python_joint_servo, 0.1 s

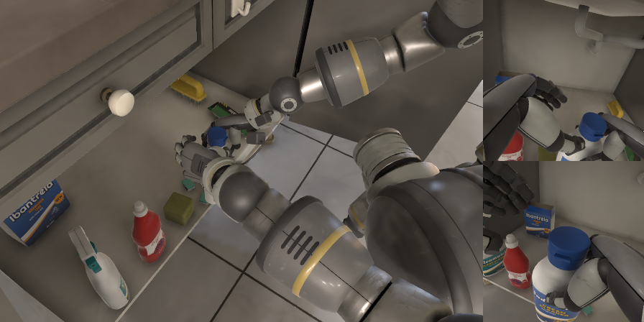R joints 9 15 12 102 31 -13 36, 478 -326 273, 37 40 -84, 74 -67 0, 39, tips 12 14 105, 17 65 105, 3 66 106, -11 66 102, -23 61 92. L joints 57 -2 -59 81 32 -24 29, 502 -280 362, -32 -73 -60, -89 45 -7, 53, tips 13 -7 105, 18 -72 105, 3 -73 105, -10 -72 102, -23 -73 92. Torso joints 8. Camera 560 159 869, -17 -60 -78, -97 22 5
right.servo_j([0.165, 0.263, 0.206, 1.773, 0.544, -0.233, 0.634])
right.gripper.move(0.039)
right.move_thumb(0.012, 0.014, 0.105)
right.move_index(0.017, 0.065, 0.105)
right.move_middle(0.003, 0.066, 0.106)
right.move_ring(-0.011, 0.066, 0.102)
right.move_little(-0.023, 0.061, 0.092)
left.servo_j([0.991, -0.034, -1.034, 1.418, 0.561, -0.422, 0.511])
left.gripper.move(0.053)
left.move_thumb(0.013, -0.007, 0.105)
left.move_index(0.018, -0.072, 0.105)
left.move_middle(0.003, -0.073, 0.105)
left.move_ring(-0.010, -0.072, 0.102)
left.move_little(-0.023, -0.073, 0.092)
torso.move(0.008)

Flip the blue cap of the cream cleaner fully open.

right.servo_j([0.162, 0.266, 0.208, 1.777, 0.545, -0.236, 0.636])
right.gripper.move(0.024)
right.move_thumb(0.015, 0.054, 0.088)
right.move_index(0.017, 0.043, 0.099)
right.move_middle(0.003, 0.053, 0.102)
right.move_ring(-0.011, 0.060, 0.102)
right.move_little(-0.023, 0.060, 0.092)
left.servo_j([1.072, -0.025, -1.117, 1.359, 0.684, -0.383, 0.473])
left.move_index(0.018, -0.072, 0.106)
left.move_middle(0.003, -0.072, 0.105)
left.move_little(-0.023, -0.076, 0.091)
